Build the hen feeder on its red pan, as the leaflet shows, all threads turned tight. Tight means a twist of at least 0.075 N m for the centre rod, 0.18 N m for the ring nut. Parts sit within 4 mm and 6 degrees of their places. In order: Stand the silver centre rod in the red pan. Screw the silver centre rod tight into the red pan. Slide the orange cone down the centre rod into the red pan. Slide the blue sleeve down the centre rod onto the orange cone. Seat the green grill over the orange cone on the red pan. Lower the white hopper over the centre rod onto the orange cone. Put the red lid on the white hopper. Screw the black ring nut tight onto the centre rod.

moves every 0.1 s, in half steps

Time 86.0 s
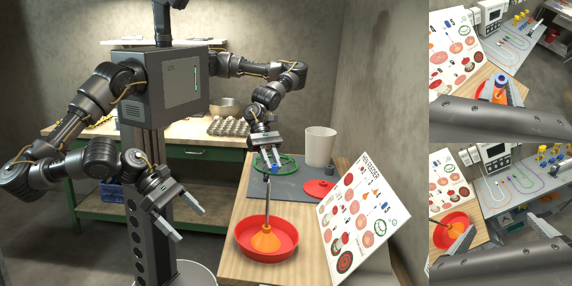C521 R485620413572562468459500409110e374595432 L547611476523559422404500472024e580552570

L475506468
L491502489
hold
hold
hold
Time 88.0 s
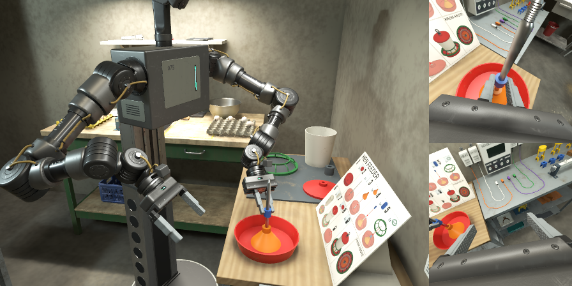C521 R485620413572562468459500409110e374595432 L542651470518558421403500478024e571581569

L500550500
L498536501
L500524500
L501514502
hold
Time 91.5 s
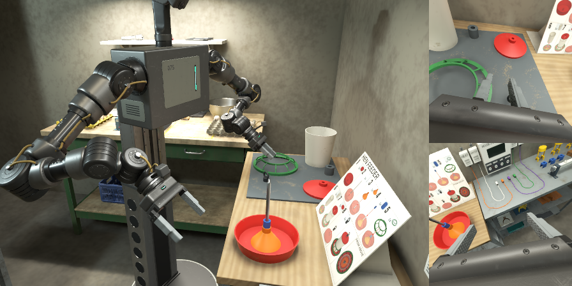C521 R485620413572562468459500409110e374595432 L568651594571562468459500409032e545590667

L504500613500460500500e419498562
L505500617500458500500e416492562
L504502623500458500500e420482557
L503500626500456500495e427478550
L502500628501454502500e439474543
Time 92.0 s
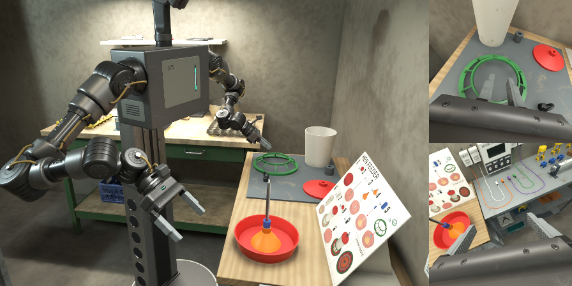C521 R485620413572562468459500409110e374595432 L569651625578563495494499400027e526585682

L506506619501458502500e455470533
L517526584500470500500e472482520
L524540546502484499500e484498508
L518532517e490508499
Le496502500
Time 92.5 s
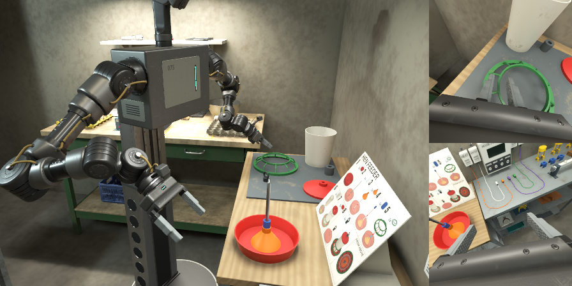C521 R485620413572562468459500409110e374595432 L573657640577563510512500401027e519582686

hold
hold
hold
hold
L510522501500496500500
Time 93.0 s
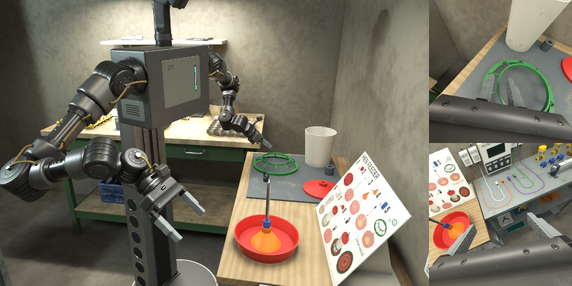C521 R485620413572562468459500409110e374595432 L572657640577563510513500401027e519582686

L517544501498494501497
L523552502
L521546503
L514530503500500500496
L506516501500500500476
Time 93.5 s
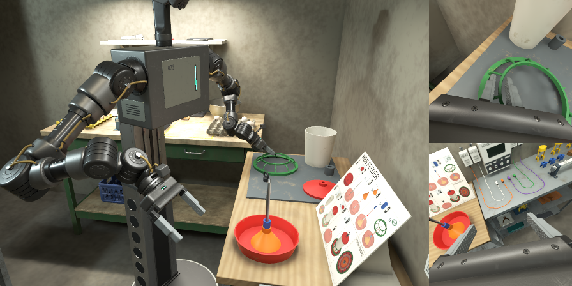C521 R485620413572562468459500409110e374595432 L577668641577563512515500401015e519587683

hold
hold
hold
L502494499
L501468497
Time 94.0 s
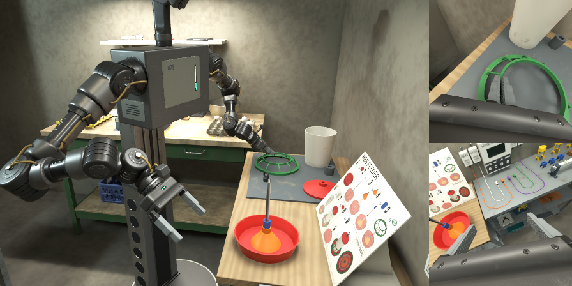C521 R485620413572562468459500409110e374595432 L577667641577563512515500401005e519587683

L499436491500502500500
L497420464500510500500
L496420434500518500500e498494504
L499430411499524498500e479522497
L499440400499526498500e466544491
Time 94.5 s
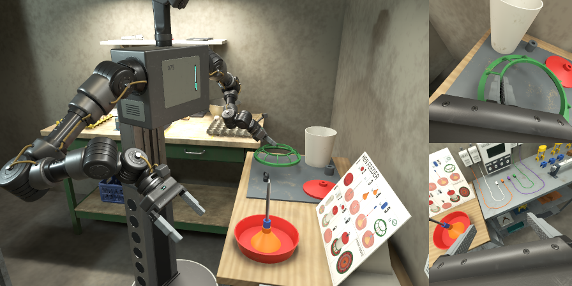C521 R485620413572562468459500409110e374595432 L577649626577564501502500400005e520583685

L504450394497528499500e469552481
L509458393497528499500e491546475
L517468395497530499500e520532468
L522476392497530499500e543522466
L525476385498530501500e558518461
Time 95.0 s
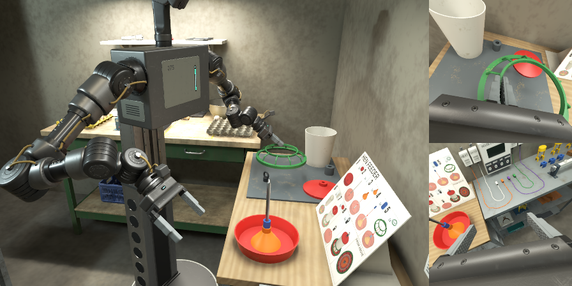C521 R485620413572562468459500409110e374595432 L581640599575563482477499403005e520595678

L524472379498530501500e571512456
L517466372498530501500e585502452
L510464373498530501500e603480450
L503468399498524501500e594464462
L499476430498516501500e576460474
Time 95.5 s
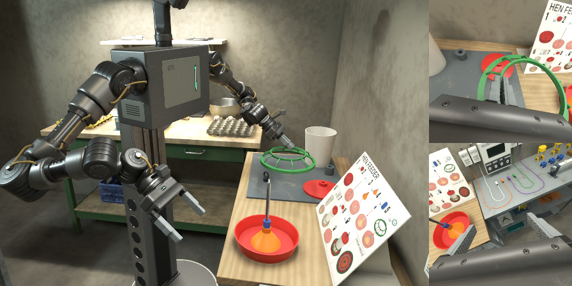C521 R485620413572562468459500409110e374595432 L585631570569563465456498410005e540596666

L495480447498512501500e566456480
L494482452498512501500e572446476
L494484452498512501500e583432467
L494486452499510503500e591426453
L494486457499510503500e587422443
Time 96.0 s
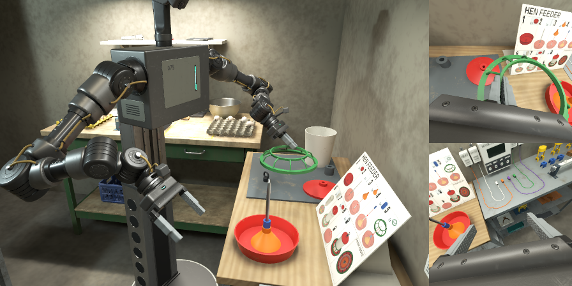C521 R485620413572562468459500409110e374595432 L584626557566562457447498415005e559583658

L494488464499510503500e583420432
L492488465501510502500e580422420
L493486467501508502500e570430412
L497484464501508502500e555440411
L492478453501510502500e552444399
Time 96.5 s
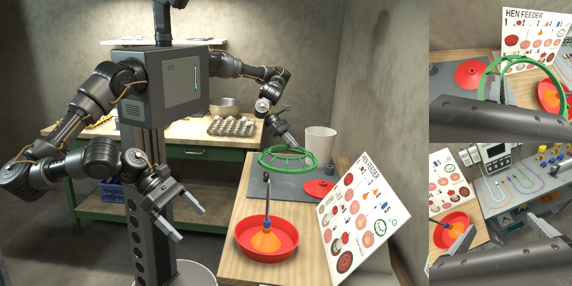C521 R485620413572562468459500409110e374595432 L582621547561563451439497421005e577566638

L481462425501518502500e553432370
L469446401501526502500e544424359
L460440398501530502500e528430383
L453442402501530502500e516446408
L450448409498530501500e504468434
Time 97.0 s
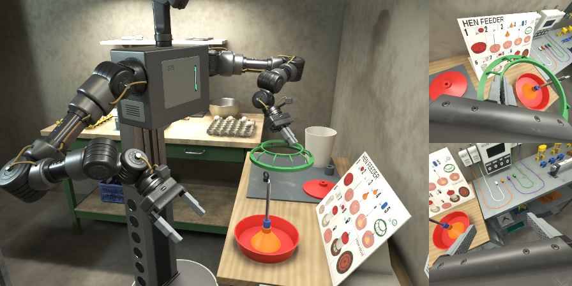C521 R485620413572562468459500409110e374595432 L573608522547563439422497437005e586550609

L453458409498530501500e502500450
L459470403498530501500e497522457
L468482395498530501500e495534461
L476494386498530501500e493540459
L478502382498530501500e489540453
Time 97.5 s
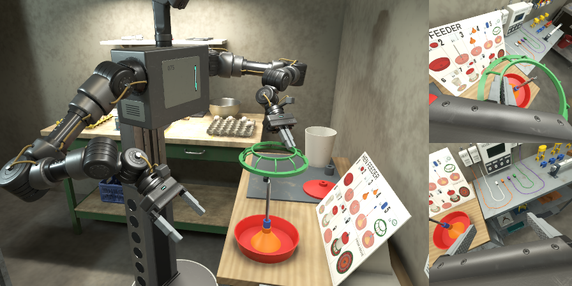C521 R485620413572562468459500409110e374595432 L565603496529564429408497460005e586553595

L480502381497530499500e487532445
L481502390497528499500
L484502406498522501500
L488502432498516501500
L494502464
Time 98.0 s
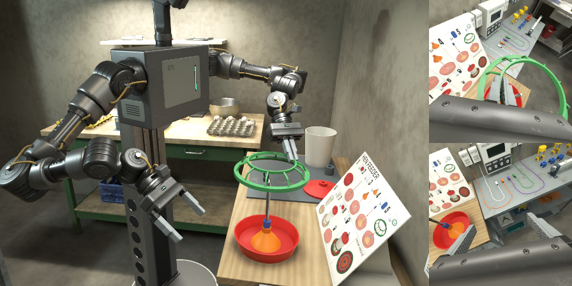C521 R485620413572562468459500409110e374595432 L561603472514563424402496479005e582558581

hold
hold
hold
hold
L503502501
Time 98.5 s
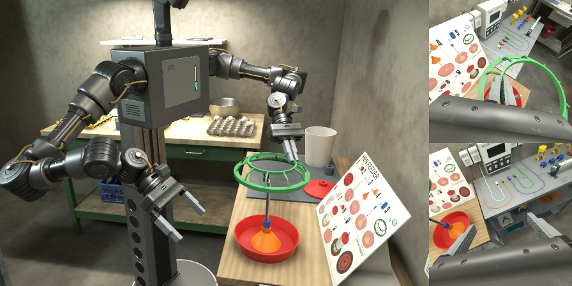C521 R485620413572562468459500409110e374595432 L561603472514563424402496479005e582559580

hold
hold
hold
L497532507
L494566509
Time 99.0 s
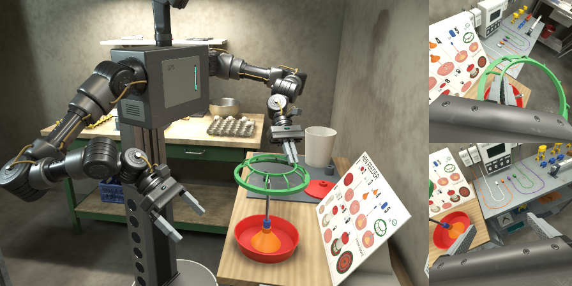C521 R485620413572562468459500409110e374595432 L561608472514563424402496479005e582560581

L494594509501502497500
L496600505
L498610504500500500500
L498612501
L498614501
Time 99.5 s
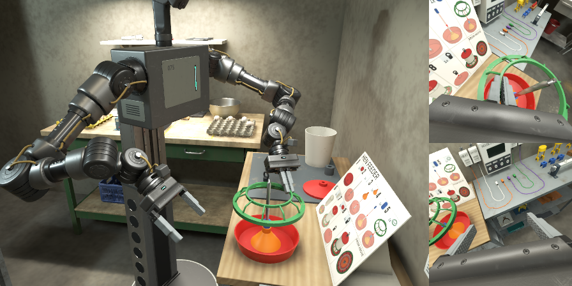C521 R485620413572562468459500409110e374595432 L560635473514564424402497479005e577579585

L498612501e472560504
L500606500
L500594500
L498568501
L498544501
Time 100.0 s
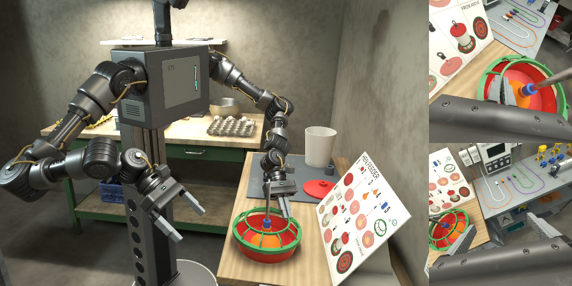C521 R485620413572562468459500409110e374595432 L560658473514563424402497479005e570592584

L500526500
L501522502
L498514501
hold
hold
L500502500500500500519
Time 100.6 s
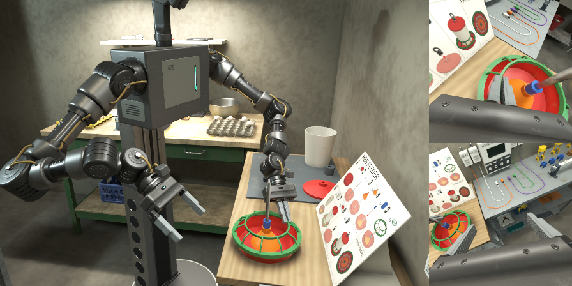C521 R485620413572562468459500409110e374595432 L560661473514563424402497479005e568595584

hold
hold
hold
L500482507
L497454521
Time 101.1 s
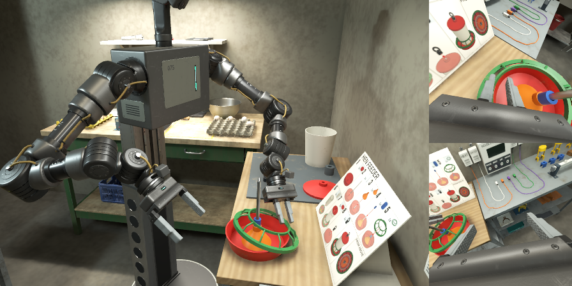C521 R485620413572562468459500409110e374595432 L560660473514563424402497479024e568594584

L503438543500498500500
L515438566500492500500
L531450584498486501500
L543468596498482501500
L548480604498480501500
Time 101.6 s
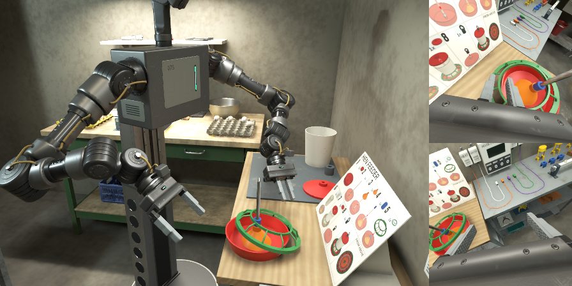C521 R485620413572562468459500409110e374595432 L565647491520563425404497471024e575588602

L551482605498480501500
L551482605497480499500e503474599
L550482603497478499500
L550482603498478501500
L550484606498480501500
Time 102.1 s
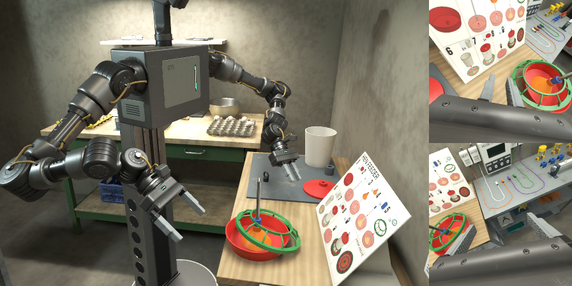C521 R485620413572562468459500409110e374595432 L577643517534562429411495454024e575582628

L552482606497480499503
L548484604497478499500
L550482603500478500500
L550482606500478500500
L550482603497480499500
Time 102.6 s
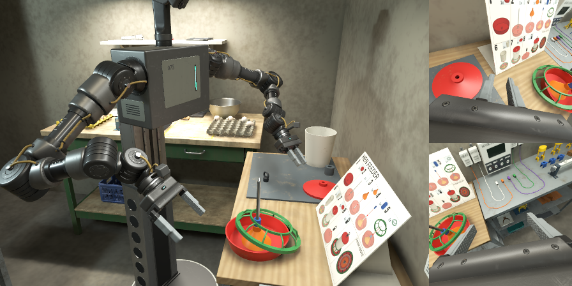C521 R485620413572562468459500409110e374595432 L590638545547561436422495438027e569573651

L548484604497480499500e472450572
L550482606497480499500
L552480606497478499500
L550482606500478500500
L550484606500478500500
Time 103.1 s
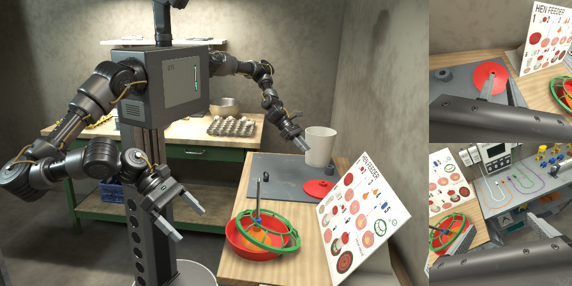C521 R485620413572562468459500409110e374595432 L602633572558560444434493425027e560560668

L548482604499480498500
L548482604497480499500
L550482606497478499500
L551482608499478498500
L550482606499480498500
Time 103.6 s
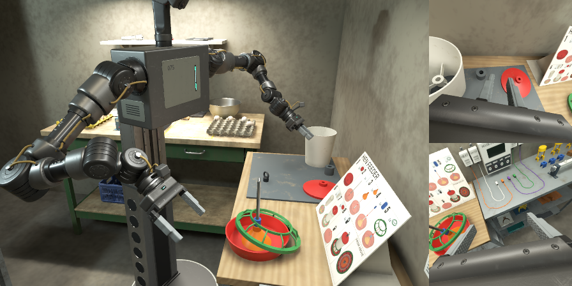C521 R485620413572562468459500409110e374595432 L614629599568558455449493414027e550549679

L548482607499480498500
L547482605499478498503
L548482607499478498500
L548482607498478501500
L549482609498478501500
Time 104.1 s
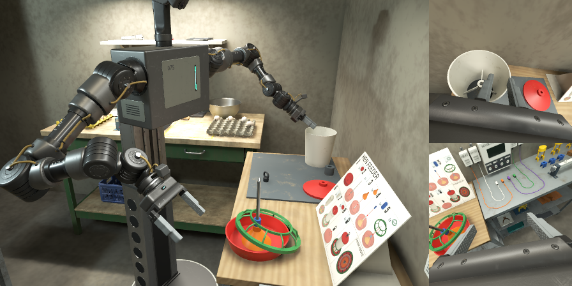C521 R485620413572562468459500409110e374595432 L626624627575557467466492406030e543541684

L550482606499478498500
L548482607499480498500e482492513
L546498585499484498500
L544522548499488498500
L534534517
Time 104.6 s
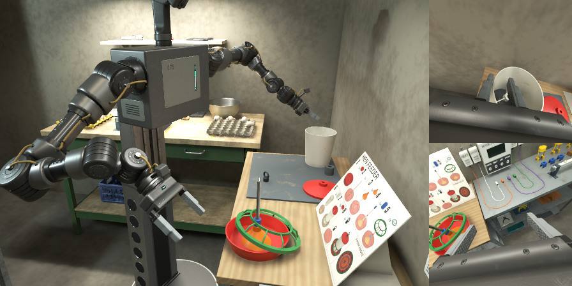C521 R485620413572562468459500409110e374595432 L638623650580556478480490402030e542540685

L519520500
hold
hold
hold
hold
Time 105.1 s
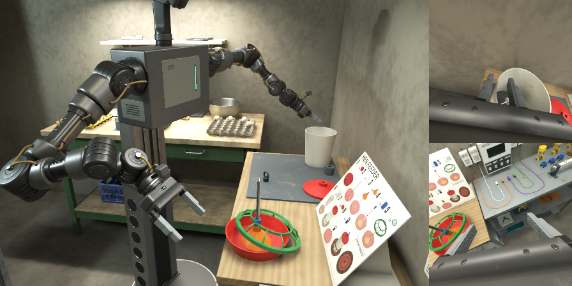C521 R485620413572562468459500409110e374595432 L640626650580556479481491402030e544542684

hold
L492502468500506500500
L478502431498512501500
L468502400497518502500
L463502388497522502500
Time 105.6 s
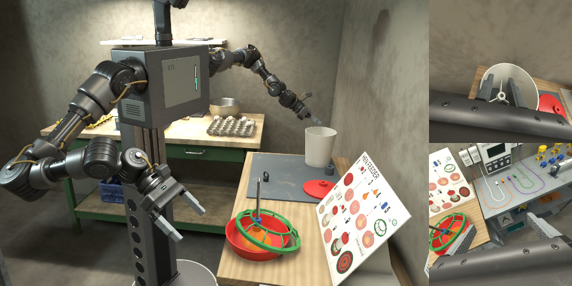C521 R485620413572562468459500409110e374595432 L638626641579556474476490403030e545543683

L463502384497522502500
L462502382496522500500
L463502384494522501500
L462504382495524503500
L461502385497522502500
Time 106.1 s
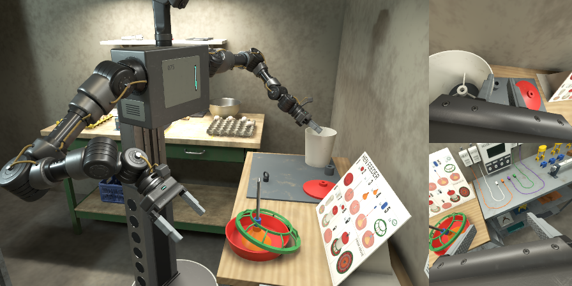C521 R485620413572562468459500409110e374595432 L628627608570556456456485411030e550548679

L460504386497522502500
L456506384497522502500
L454508385497522502500
L453510388497522502500
L452512389496522505500
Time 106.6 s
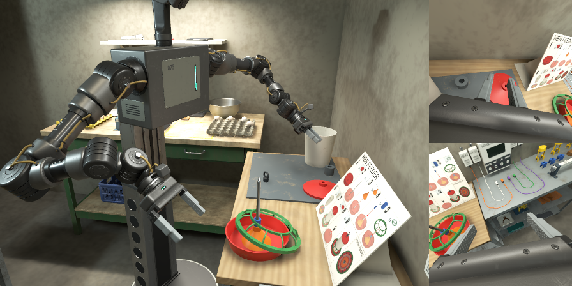C521 R485620413572562468459500409110e374595432 L617629579559556442440482422030e558557671

L449516392496522505500e536534452
L448518394498522504500e537534446
L446518395497522502500e535536443
L445518397498520504500
L442522399498520504500
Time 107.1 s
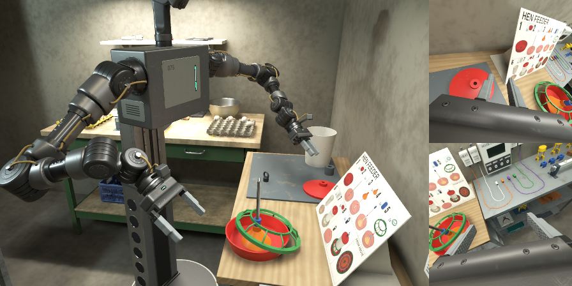C521 R485620413572562468459500409110e374595432 L604633551545556431427478435030e567566657

L440524401498520504500
L440528403498520504500
L438528404498520504497
L436528405498520504500e519538425
L436528405498520504500
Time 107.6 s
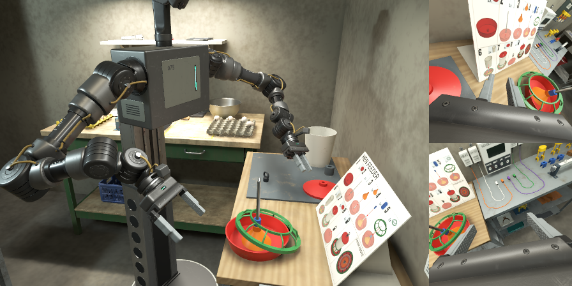C521 R485620413572562468459500409110e374595432 L588640526531556423418475449027e573577639

L436528405499520503500
L435530406499520503500
L435530406499520503500
L436530405499520506500
L436532405499520506500
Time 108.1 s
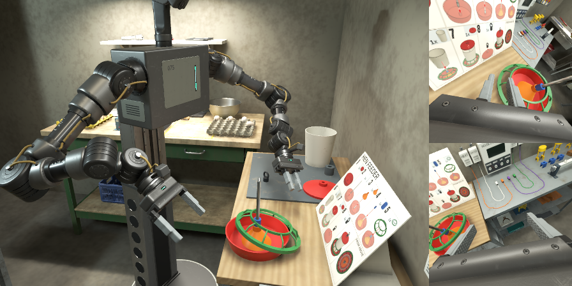C521 R485620413572562468459500409110e374595432 L572648501515556418411471465027e574588617

L442532411499518503500e492526411
L460540428499514503500e487524423
L482544448
L494532475500502500500
hold
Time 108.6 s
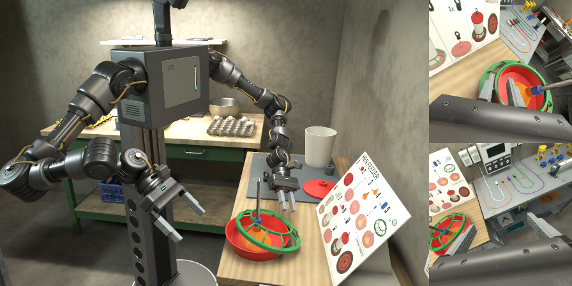C521 R485620413572562468459500409110e374595432 L564657484505555417408469474027e571594600

hold
hold
hold
L499516494503492501500
L498534485506484501497
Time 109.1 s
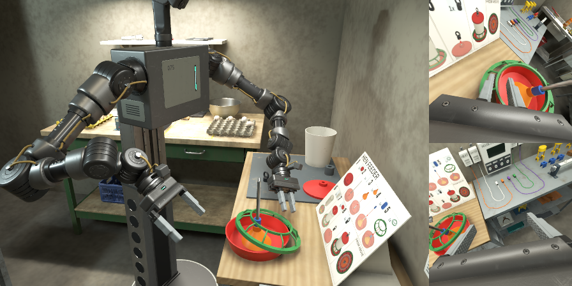C521 R485620413572562468459500409110e374595432 L564658484507556417409470472027e570595600

L496546479
L501546476
L503534482500498500500
L501516490500498500497
L502504499
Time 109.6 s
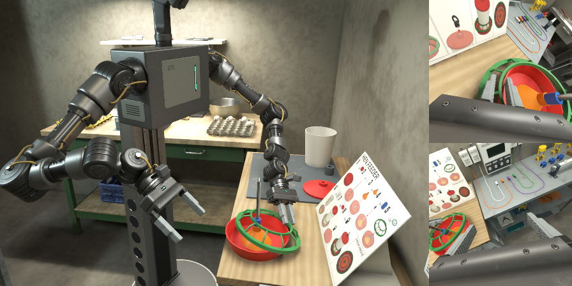C521 R485620413572562468459500409110e374595432 L564667480511557419411470466021e566600593

hold
hold
L500500500500500500479
hold
L500500500
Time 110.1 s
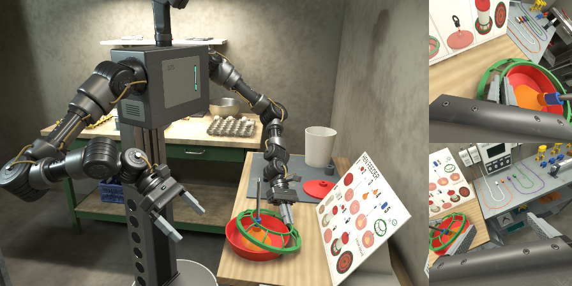C521 R485620413572562468459500409110e374595432 L564668480511557419411470466007e566601593

hold
L500496500501500497500
L497478499503500489500
L494456499505500478500
L492444498506500472500
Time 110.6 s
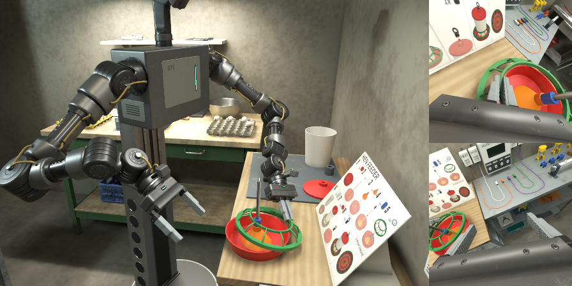C521 R485620413572562468459500409110e374595432 L563662479517558420408480466006e567599593

L489444497506500472500
L478452495504500476500
L464464492504500483500
L453480489504500491500
L454492486
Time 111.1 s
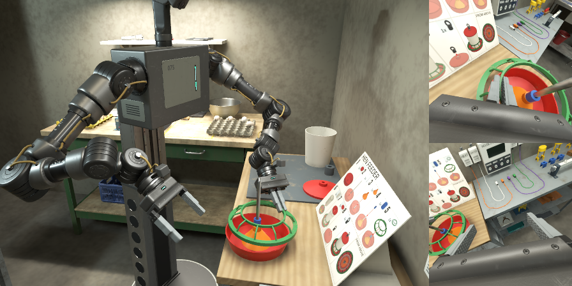C521 R485620413572562468459500409110e374595432 L556653478527558423406496465006e568597590

L469500491
hold
hold
hold
L498516501497500499500
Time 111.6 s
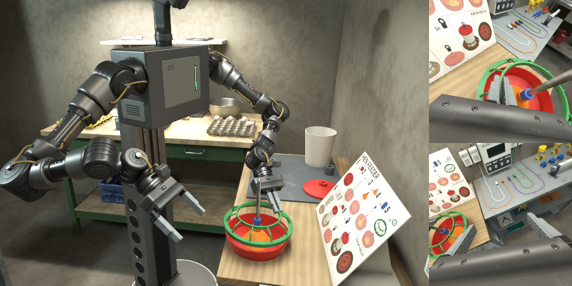C521 R485620413572562468459500409110e374595432 L553653477527558423406496465006e567598588

L496532500498500497500
L494536499
L499526498
L500520500
L499518503
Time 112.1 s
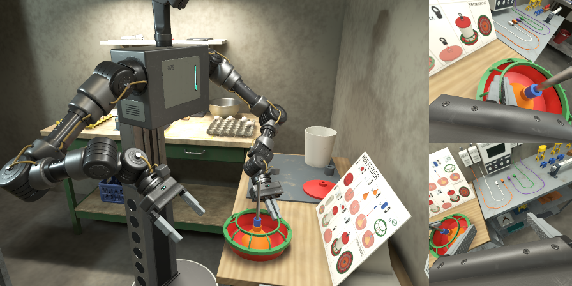C521 R485620413572562468459500409110e374595432 L552660476527557422406498465006e564601587

L499512503
hold
hold
L500502500500500500518
hold
hold
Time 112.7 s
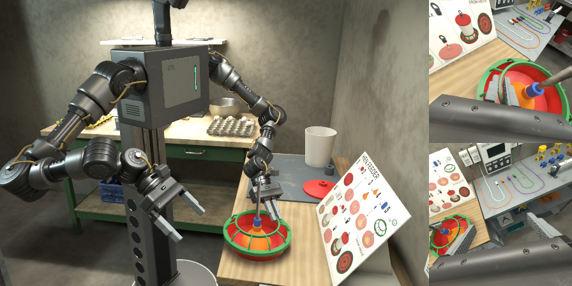C521 R485620413572562468459500409110e374595432 L552662477527557422406498465019e563602587

hold
L497482507
L493454519e522476517
L499436540500498500500
L514438564500494500500
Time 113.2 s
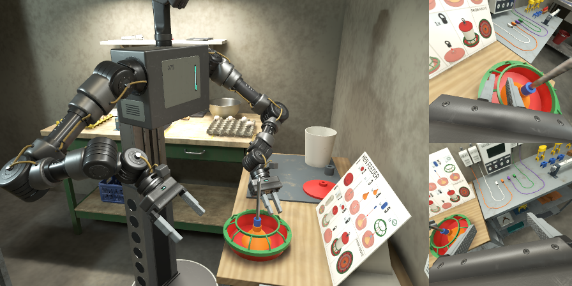C521 R485620413572562468459500409110e374595432 L551654481528557423406498465024e567598590

L531452584500488500500
L546468596498484501500
L554480601499482503500
L557484603499482503500
L556482602500482500500
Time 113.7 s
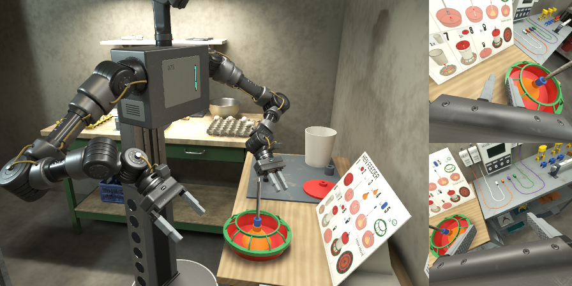C521 R485620413572562468459500409110e374595432 L562645504537557427412496453024e571593613

L555484603500482500500e503472592
L555484603498482501500e500468590
L556484602498482501500e495464590
L557484603500482500500e489462592
L556482602500482500500e486458587
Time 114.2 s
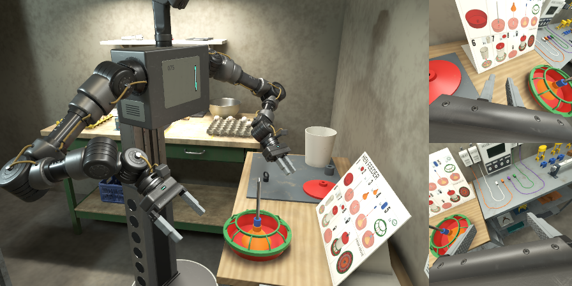C521 R485620413572562468459500409110e374595432 L576641531548557433421495439024e571584637

L556482602498480501500e483452586
L554482601498482501500e480450578
L555482603500482500503e478446578
L555482603500482500500e476444574
L556482604500480500500
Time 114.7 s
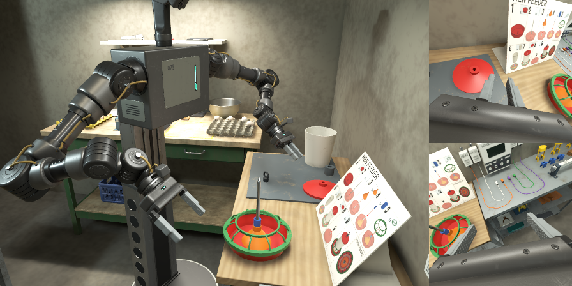C521 R485620413572562468459500409110e374595432 L590636558558557441432494427027e565570658

L555484603498482501500
L555484603498482501500
L556482604500482500500
L555482603500482500500
L555482603498482501500
